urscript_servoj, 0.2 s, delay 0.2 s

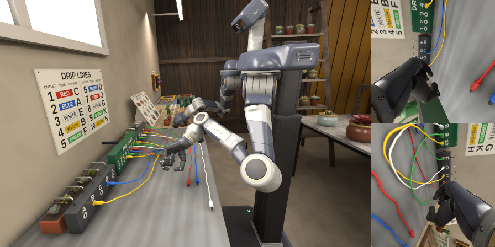R joints 82 42 -111 126 -8 -89 11, 406 -293 77, 11 -65 -75, 97 25 -7, 9, tips 17 30 107, 18 65 108, 6 43 74, -10 40 66, -21 39 59. L joints 70 44 -111 125 -12 -96 20, 412 263 81, 14 67 -73, -97 24 4, 9, tips 18 -30 107, 18 -64 108, 7 -44 74, -10 -40 66, -22 -39 59. Torso joints 560. Base. Camera 331 846 458, 3 -95 -30, -100 -2 -4
servoj([1.4317, 0.7288, -1.9410, 2.2076, -0.1454, -1.5546, 0.1965]) # right
rq_move(230) # right
set_thumb([0.017, 0.030, 0.107]) # right
set_index([0.018, 0.065, 0.108]) # right
set_middle([0.006, 0.043, 0.074]) # right
set_ring([-0.010, 0.040, 0.066]) # right
set_little([-0.021, 0.039, 0.059]) # right
servoj([1.2235, 0.7720, -1.9440, 2.1848, -0.2029, -1.6712, 0.3567]) # left
rq_move(231) # left
set_thumb([0.018, -0.030, 0.107]) # left
set_index([0.018, -0.064, 0.108]) # left
set_middle([0.007, -0.044, 0.074]) # left
set_ring([-0.010, -0.040, 0.066]) # left
set_little([-0.022, -0.039, 0.059]) # left
set_torso([0.560])
set_base([0.000, 0.000, 0.0000])

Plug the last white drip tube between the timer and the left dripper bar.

servoj([1.5046, 0.6381, -2.1890, 2.1583, -0.4126, -1.6757, 0.4738]) # right
set_thumb([0.017, 0.029, 0.107]) # right
set_index([0.018, 0.064, 0.108]) # right
set_middle([0.007, 0.044, 0.074]) # right
set_little([-0.021, 0.039, 0.058]) # right
servoj([1.5963, 0.8577, -2.1683, 2.1960, -0.2428, -1.5495, 0.5342]) # left
rq_move(230) # left
set_index([0.017, -0.064, 0.107]) # left
set_torso([0.561])
